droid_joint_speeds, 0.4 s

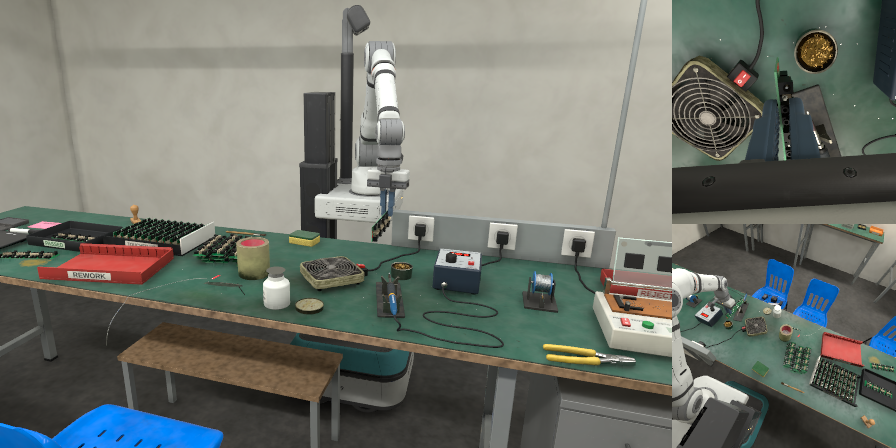R joints 73 28 101 0 50 21, 218 -511 196, 0 -1 -100, 100 -6 0, 8. Torso joints 466. Base. Camera 439 -1825 569, -26 92 -30, 96 27 0

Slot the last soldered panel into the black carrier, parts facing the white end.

[0.00, 0.00, 0.00, 0.00, 0.00, 0.00, 1.00, 0.000, -0.256, 0.002, -0.033]
